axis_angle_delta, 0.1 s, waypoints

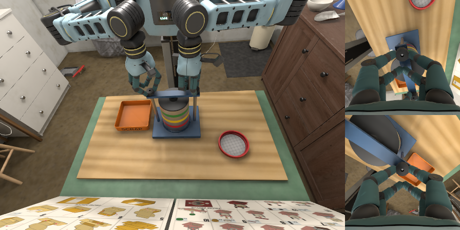R 454 -100 1021, 0 0 -100, 59 -81 0, 19, tips 19 -18 131, 19 17 131, -19 5 127, -19 -5 127. L 465 49 1020, 1 0 -100, 97 -24 0, 19, tips 19 17 131, 19 -18 131, -19 -5 127, -19 6 127. Base. Camera 853 37 1404, -58 -9 -81, -3 100 -9

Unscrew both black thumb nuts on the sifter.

right position: 1.8 -0.7 0.1; rotation: 0.00 0.00 1.00 62.0; gripper: 0.4; thumb: 0.0 1.7 -0.7; index: 0.0 -2.7 -1.3; middle: 0.0 -1.4 -0.7; ring: 0.0 1.4 -0.7
left position: 1.8 0.5 0.1; rotation: -0.01 0.00 1.00 62.0; gripper: 0.4; thumb: 0.0 -1.7 -0.7; index: 0.0 2.4 -1.1; middle: 0.0 1.3 -0.8; ring: 0.0 -1.4 -0.8
base: 0.0 0.0 0.0
